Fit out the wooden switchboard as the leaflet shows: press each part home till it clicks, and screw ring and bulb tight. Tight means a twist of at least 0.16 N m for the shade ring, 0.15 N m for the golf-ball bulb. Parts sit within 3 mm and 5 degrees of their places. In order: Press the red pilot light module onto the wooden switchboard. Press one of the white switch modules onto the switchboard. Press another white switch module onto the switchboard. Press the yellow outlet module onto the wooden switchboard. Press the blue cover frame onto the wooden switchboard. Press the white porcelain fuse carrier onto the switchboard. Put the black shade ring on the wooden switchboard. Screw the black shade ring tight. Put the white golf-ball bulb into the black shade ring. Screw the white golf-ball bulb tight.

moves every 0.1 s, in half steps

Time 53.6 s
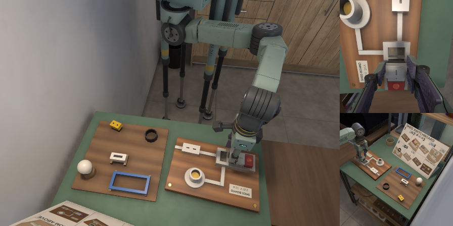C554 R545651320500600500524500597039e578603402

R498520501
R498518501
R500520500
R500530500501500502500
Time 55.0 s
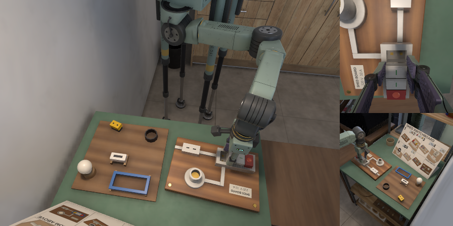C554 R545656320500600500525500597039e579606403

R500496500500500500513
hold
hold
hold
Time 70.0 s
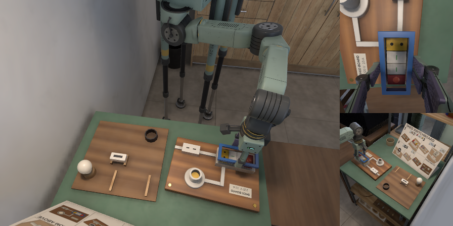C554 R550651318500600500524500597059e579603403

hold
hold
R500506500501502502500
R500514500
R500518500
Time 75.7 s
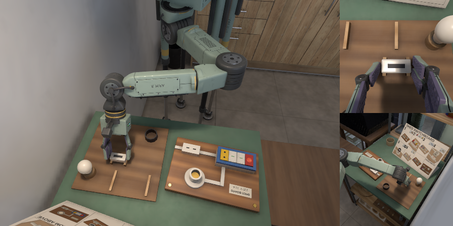C554 R449662325493588453401501516056e542609370

R502500499500500500460
R500500500500500500490
R500500500500500500490
R500494500500500500490
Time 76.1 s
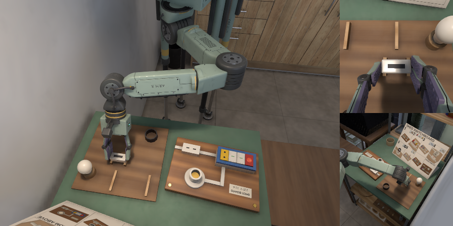C554 R449662325493588454401501516055e542609370

R503470501
R507442502
R533418506501502502500e529472520
R566416511
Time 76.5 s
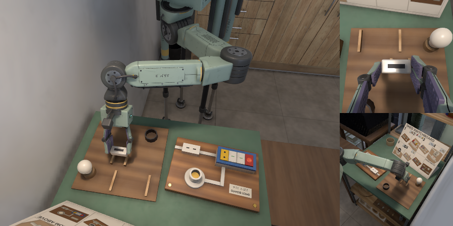C554 R454649326492588453401500517055e545605372

R600436517500504500500
R618466522499506498500
R627488523502506499500
R631498524502504499500
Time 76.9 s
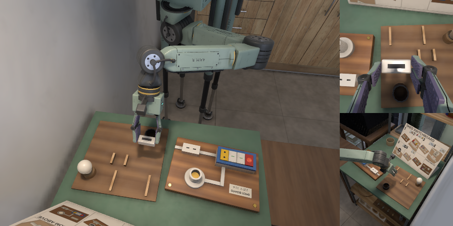C554 R479642331490588454402500520055e566604387

R627502523502504499500
R629504525502504499500
R627510523500504500500
R618520522499504498500
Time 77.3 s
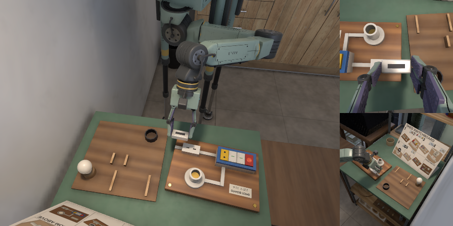C554 R507643336488588454403499524055e584613410

R582532514
R545540509502502499500
R516528503
hold
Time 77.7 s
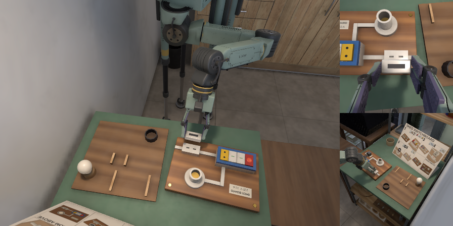C554 R515649338488588455403500525055e589620422

hold
R500500500
R499500498
R497504484
R492508469
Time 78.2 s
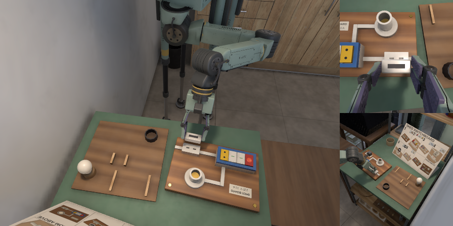C554 R515650336488588455403500525055e589620421

R492514467
R493516477
R496514489
R499514496
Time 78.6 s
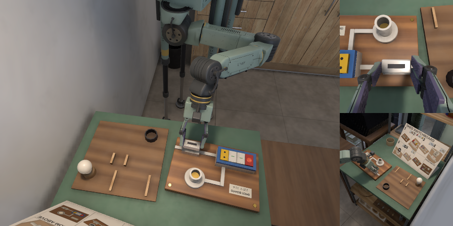C554 R514653331488588455403500525055e587620416

R500516500
R501520502
R500524500
R500526500
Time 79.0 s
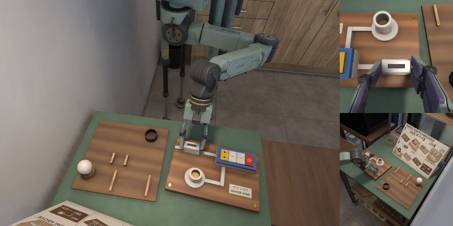C554 R514656331488588454403500525055e588622417

R500524500
R499518498
R499504498502500499500
R500496500
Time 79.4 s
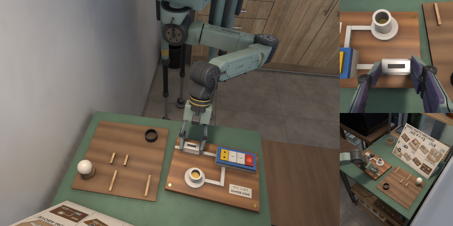C554 R514657331489588454403500524055e588623417

hold
R500494500
hold
hold
R500496500500500500510
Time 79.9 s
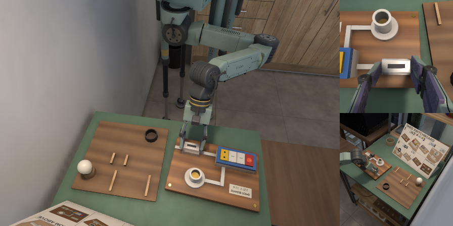C554 R514657331489588455403500524055e587622417

hold
hold
hold
hold
hold
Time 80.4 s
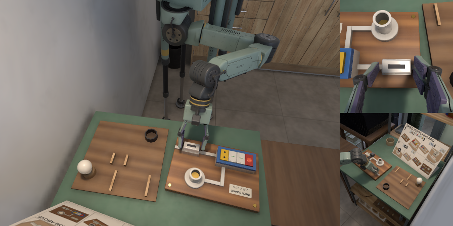C554 R514656331489588455403500524065e587622417

R498488501500500500496
R497464503
R474458517e496480487
R439474538503498501500e486480469
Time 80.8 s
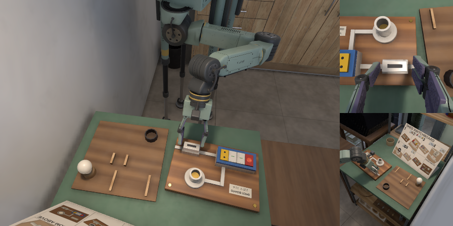C554 R512650333489588454403500524061e587619415

R410496555503496503500e475482453
R404510561505494503500
R400518563507494502500
R399522561511496501500
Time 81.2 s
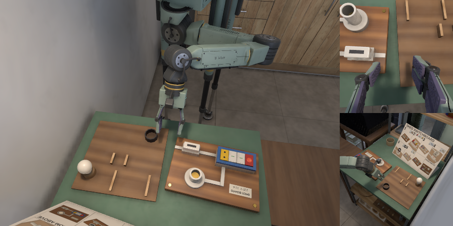C554 R491651345489590457402498520061e581615404

R414526546520496498500
R439526521533498492500
R468524497541500489500
R485520486543500491500
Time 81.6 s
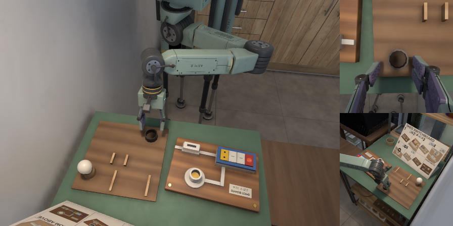C554 R478657350494597477402499518061e568611387

R493516483539500490500
R496512487529500491500
R497508490517500495500
hold
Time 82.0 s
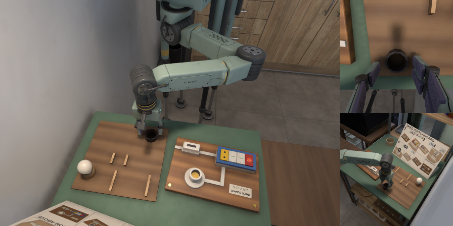C554 R476660348500600499402500518061e560610381

hold
R500500500500500500500
hold
hold
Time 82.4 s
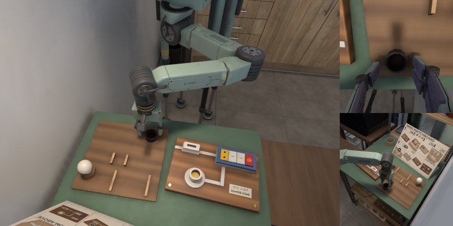C554 R476660347500600500402500518061e560611380

R500514500
R500526500
R499530498
R499526498500500500479
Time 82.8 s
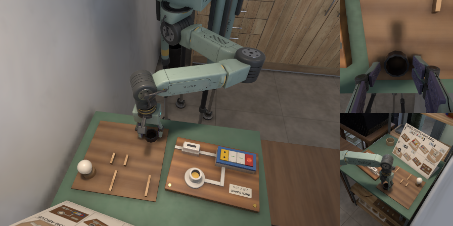C554 R476664347500600500402500518061e560613380

R500516500
R500506500
hold
hold
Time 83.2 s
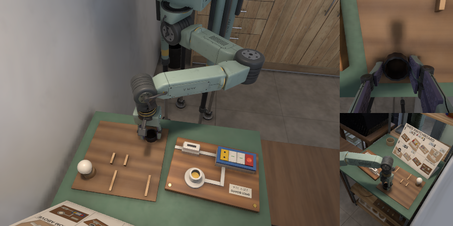C554 R476666347500600500402500518049e560614380

hold
R500496500
R500470500500498500500
R503440497500494500500e498476501
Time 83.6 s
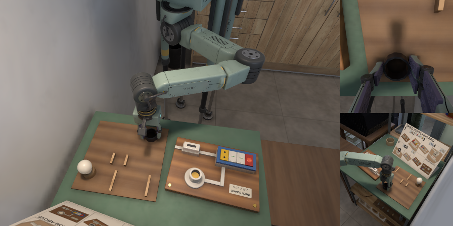C554 R476664347500600500402500517048e560612380

R514410485500476500500e500444508
R527396471500454500500e502410520
R543410451500426500500e504414526
R554442437500406500500
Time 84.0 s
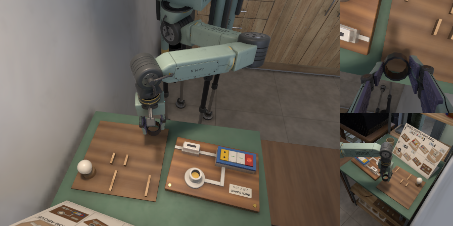C554 R482644341500600500401500484048e560597384

R560472429500394500500
R562492428500392500500
R562500430500392500500
R562502430499392498500e500500500
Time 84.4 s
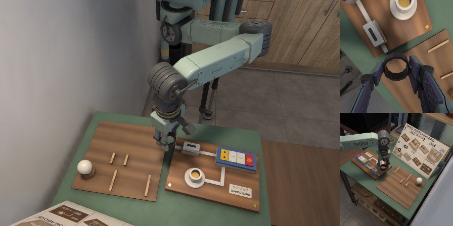C554 R495641326499600501443500418048e561591387

R562500430499392498500e496504495
R560504431499394498500e492498494
R560510431497394499500
R557518434497398499500
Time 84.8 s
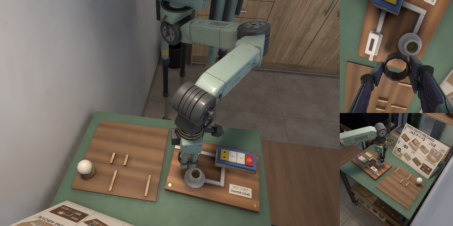C554 R509641311500600501520501402048e559591385

R541532451499426498500
R523542474499460498500
R509532489497482499500
hold
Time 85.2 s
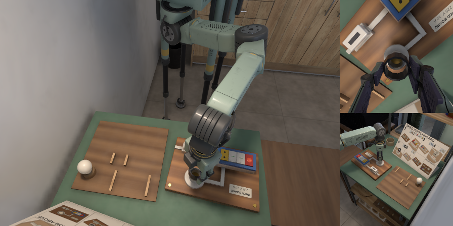C554 R515648304500600500555500416048e558594383

hold
hold
R500510500
R500518500
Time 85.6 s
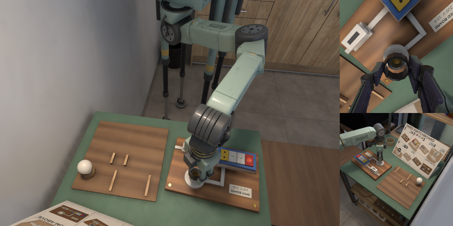C554 R515649304500600500555500416048e558594383

R500520500
R498516501
R498518501
R500522500
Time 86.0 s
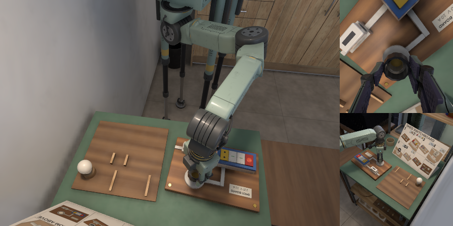C554 R515653304500600500555500416048e559596383

R500524500
R500522500
R500514500
hold
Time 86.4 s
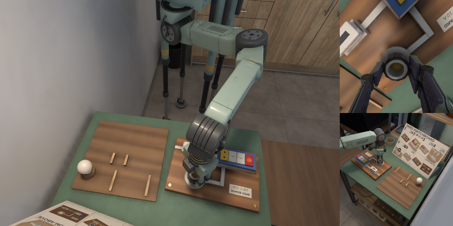C554 R515657304500600500555500416048e559598383

hold
R502502499500544500500
R502502499500590500500
R502502499500608500500
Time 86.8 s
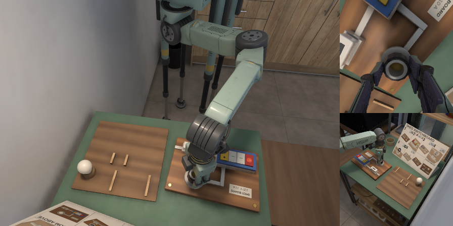C554 R515657304500600500526500403048e559599383

R502502499500610500500
R502502499500610500500
R502502499500610500500
R502502499500608500500
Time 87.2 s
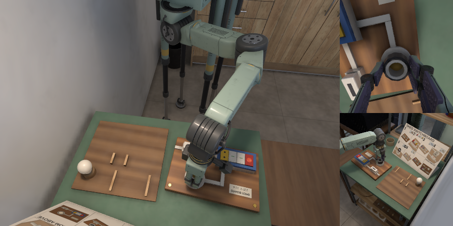C554 R515657304500600500448500415048e560601382

R502502499500610500500
R501502497500608500500
R501502497500608500500
R499502498500606500500e501520497
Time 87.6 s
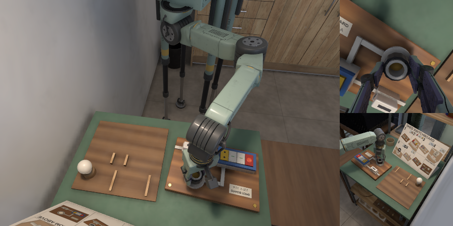C554 R515657304500600500402500479048e560603382

R500502500498610501500
R500502500498608501500
R501502497500606500500
R501502497500610500500
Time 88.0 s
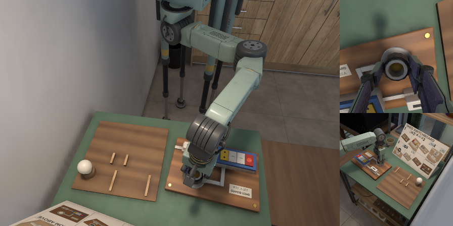C554 R515657304500600500417500556048e560606381

R499502498500610500500
R499502498500608500500
R500502500500608500500
R500502500500608500500
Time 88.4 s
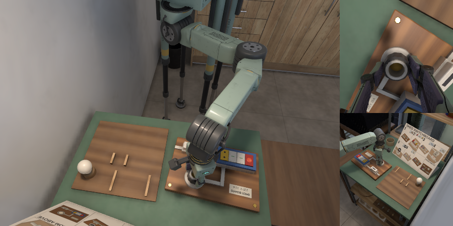C554 R515657304500600500483500599048e560608381

R500502500500608500500
R500502500500610500500
R500502500500608500500
R500502500500608500500
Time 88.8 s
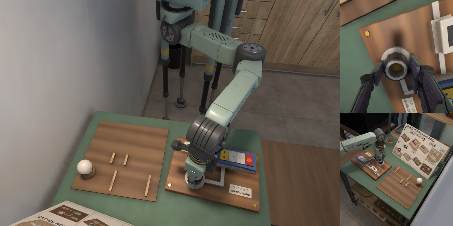C554 R515657304500600500561500580048e560609381

R500502500500606500500
R500502500500608500500
R500502500500610500500
R500502500500608500500
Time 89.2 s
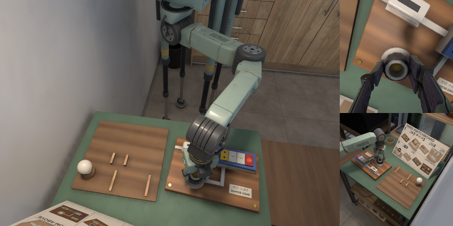C554 R514657304500600500599500511048e560610381

R500502500500600500500
R500502500500562500500
hold
R500502500500504500500
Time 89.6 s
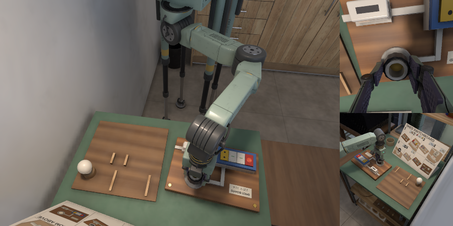C554 R514658304500600500593500464048e560610381

hold
hold
R500502500500500500510
R500502500500500500508
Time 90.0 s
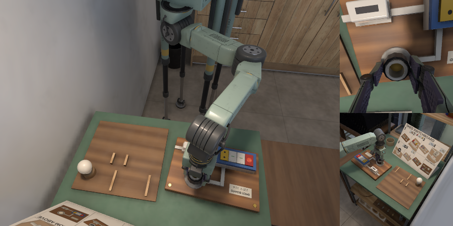C554 R514658304500600500593500464052e560610381

hold
hold
R500498500500492500500
R500498500500454500500
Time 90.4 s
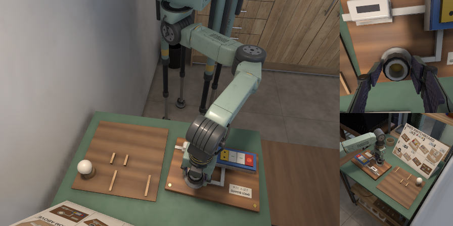C554 R515658304500600500595500470056e560610381

R502500499500412500500
R502500499500392500500e499506498
R499500498501388502500
R497500499501388502500
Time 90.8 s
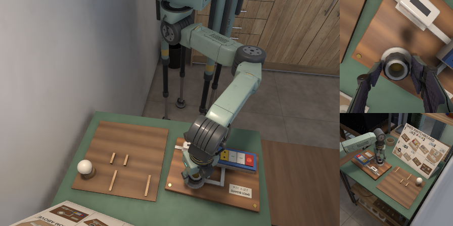C554 R515658304499600500589501546056e560611381

R500500500500388500500
R501500502500388500500
R500500500500390500500
R500500500500390500500
